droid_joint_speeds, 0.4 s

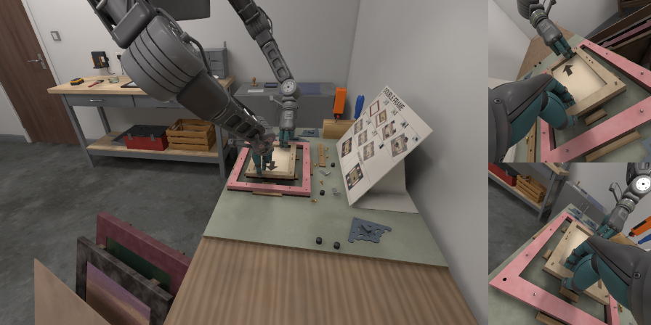R joints 53 21 -117 83 89 -20 -51, 288 19 898, 0 0 -100, -25 97 1, 17, tips 15 31 124, 24 62 126, 6 63 125, -10 42 56. L joints 2 57 -53 94 89 -29 -73, 294 253 898, 0 0 -100, -27 96 0, 17, tips 15 -30 124, 24 -62 126, 6 -62 125, -10 -43 56. Torso joints 650. Base. Camera 598 -671 1392, -41 75 -52, 89 45 -5

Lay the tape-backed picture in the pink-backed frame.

[-0.05, -0.01, 0.04, -0.07, 0.12, -0.03, -0.14, 0.98, 0.000, 0.000, 0.000, 0.000, 0.000, 0.000, 0.000, 0.000, 0.000, 0.000, 0.000, 0.000, 0.02, -0.04, 0.00, -0.07, 0.04, -0.04, -0.04, 0.98, 0.000, 0.000, 0.000, 0.000, 0.000, 0.000, 0.000, 0.000, 0.000, 0.000, 0.000, 0.000, 0.000, 0.000, 0.000, 0.000]
